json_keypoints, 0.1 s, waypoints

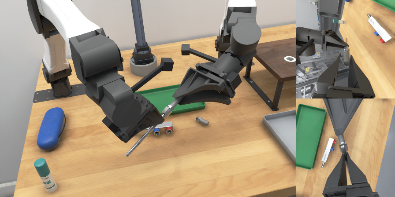R 416 -31 118, -12 45 -88, 91 40 8, 8. L 390 26 149, 39 -81 -44, -10 43 -90, 26. Camera 910 -123 565, -79 11 -61, 19 98 -7
{"right": {"points": [430.4, -84.9, 224.5, 403.0, -36.5, 117.2, 428.8, -25.2, 119.4]}, "left": {"points": [343.3, 123.8, 201.0, 387.3, 36.4, 127.9, 392.0, 16.4, 169.1]}}

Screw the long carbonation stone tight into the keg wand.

{"right": {"points": [430.5, -84.6, 224.7, 405.2, -35.7, 117.4, 426.8, -26.2, 119.2]}, "left": {"points": [342.7, 123.2, 199.9, 376.9, 28.2, 132.4, 400.4, 23.8, 160.8]}}
